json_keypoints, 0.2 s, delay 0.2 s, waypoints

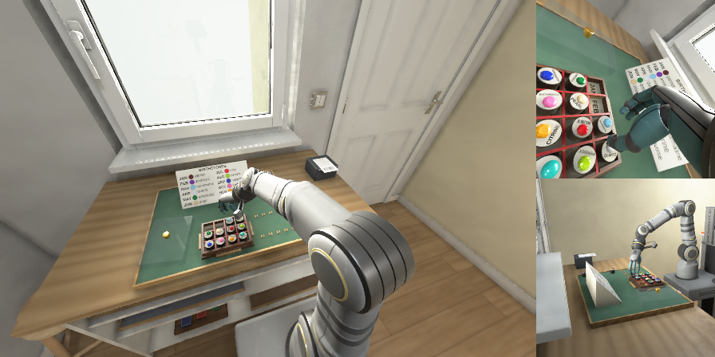R 456 145 77, 2 2 -100, 73 69 3, 37, tips 13 15 104, 18 64 105, 3 64 105. Base. Camera 21 135 569, 75 -22 -63, -28 -96 0
{"arm": {"points": [453.7, 143.4, 197.3, 435.7, 125.9, 76.6, 476.9, 164.7, 78.1], "thumb": [12.5, 14.7, 104.4], "index": [18.2, 63.8, 105.3], "middle": [3.3, 64.0, 105.2]}, "base": [0.0, 0.0, 0.000]}

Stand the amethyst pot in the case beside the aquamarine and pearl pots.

{"arm": {"points": [544.8, 65.5, 207.3, 520.9, 56.0, 86.6, 574.5, 76.6, 88.1], "thumb": [12.6, 14.0, 104.4], "index": [18.2, 64.3, 105.3], "middle": [3.3, 64.5, 105.1]}, "base": [0.0, -0.4, 0.000]}
